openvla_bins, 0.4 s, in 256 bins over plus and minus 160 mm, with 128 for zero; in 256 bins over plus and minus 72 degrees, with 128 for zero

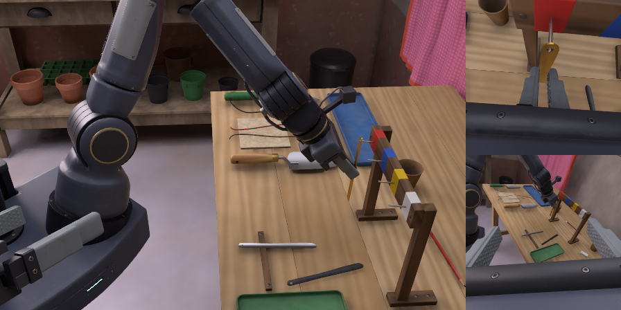R -178 65 491, 54 -31 78, 82 -1 -57, 110. L 231 28 1003, 64 59 49, 6 60 -80, 10. Camera 773, 0 -80 -60

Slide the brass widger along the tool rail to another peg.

128 128 128 128 128 128 255 140 130 130 128 128 128 1
